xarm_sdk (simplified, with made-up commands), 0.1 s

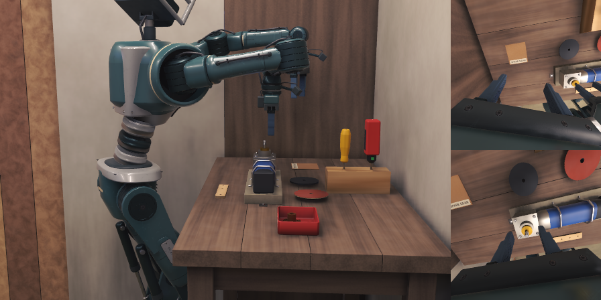R 397 -127 176, 0 1 -100, -49 -87 -1, 51. L 582 2 279, 0 -1 -100, -78 -62 0, 78. Base. Camera -504 -1701 448, 42 89 -18, 91 -42 0
right.set_servo_cartesian([396.6, -126.9, 175.7, -179.2, 0.1, -29.5])
right.set_gripper_position(392)
left.set_servo_cartesian([581.7, 1.8, 278.9, 179.8, -0.5, -51.5])
left.set_gripper_position(600)
base.move(0.0, 0.0, 0.0)

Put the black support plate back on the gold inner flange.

right.set_servo_cartesian([434.6, -157.1, 172.1, -179.4, 0.2, -29.6])
right.set_gripper_position(666)
left.set_servo_cartesian([581.8, 1.6, 278.8, 179.8, -0.5, -51.5])
base.move(-0.1, -0.1, 0.0)
